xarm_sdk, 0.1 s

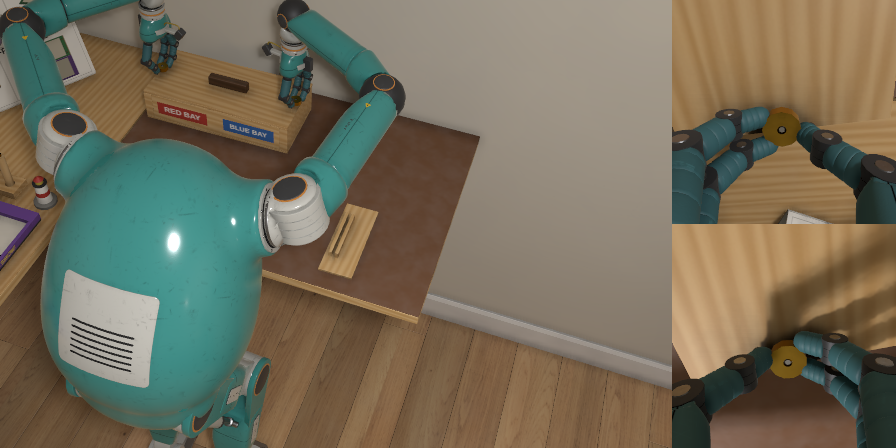R 570 -44 102, 0 0 -100, 99 -14 0, 16, tips 0 -16 143, 12 15 145, -12 19 146. L 566 308 102, 0 1 -100, -99 17 0, 15, tips 0 17 145, 12 -18 145, -12 -11 145. Base. Camera -805 -577 1349, 63 19 -75, 33 -94 4
right.set_servo_cartesian([570.4, -43.7, 102.1, 179.7, 0.2, 81.9])
right.set_gripper_position(110)
right.move_thumb(0.0, -16.4, 143.3)
right.move_index(11.5, 15.4, 144.7)
right.move_middle(-11.5, 18.6, 145.5)
left.set_servo_cartesian([566.1, 307.5, 101.8, 179.7, 0.2, -99.7])
left.set_gripper_position(98)
left.move_thumb(0.0, 16.8, 144.7)
left.move_index(11.5, -18.4, 145.2)
left.move_middle(-11.5, -11.4, 145.2)
base.move(0.0, 0.0, 0.0)

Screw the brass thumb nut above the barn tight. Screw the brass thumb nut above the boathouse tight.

right.set_servo_cartesian([570.3, -44.9, 102.0, 179.7, 0.2, 73.9])
right.set_gripper_position(10)
right.move_thumb(0.0, 4.7, 132.9)
right.move_index(11.5, 0.2, 138.6)
right.move_middle(-11.5, -2.2, 137.5)
left.set_servo_cartesian([565.8, 303.7, 101.0, 179.9, 0.1, -99.9])
left.set_gripper_position(0)
left.move_thumb(0.0, 0.7, 138.6)
left.move_index(11.5, 4.6, 135.2)
left.move_middle(-11.5, -6.3, 143.1)
base.move(-0.1, -0.1, 0.0)
